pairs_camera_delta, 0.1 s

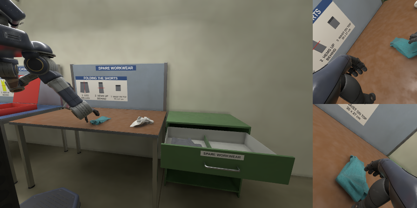R -604 130 1093, 15 87 47, 43 -49 76, 89, tips 15 -5 124, 21 99 125, 4 99 126, -12 99 121, -28 97 106. L -857 -107 1110, -2 98 18, -60 14 -79, 58, tips 15 -10 124, 21 -83 125, 4 -83 125, -13 -83 122, -28 -86 110. Base. Camera 1199, 1 -98 -18

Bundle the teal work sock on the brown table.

R: position x=+2 y=-21 z=+0 rotation rx=-5.1 ry=-0.6 rz=+2.4 grip=-1 thumb thumb_x=+0 thumb_y=-1 thumb_z=+0 index index_x=+0 index_y=+0 index_z=+0 middle middle_x=+0 middle_y=+0 middle_z=+0 ring ring_x=+0 ring_y=+0 ring_z=+0 little little_x=+0 little_y=+2 little_z=-1 | L: position x=+0 y=+0 z=+0 grip=+1 thumb thumb_x=+0 thumb_y=+0 thumb_z=+0 index index_x=+0 index_y=-1 index_z=+0 middle middle_x=+0 middle_y=+0 middle_z=+0 ring ring_x=+1 ring_y=+0 ring_z=+0 little little_x=+0 little_y=+0 little_z=+0 | base forward=+0 left=+0 turn_left=+0.0
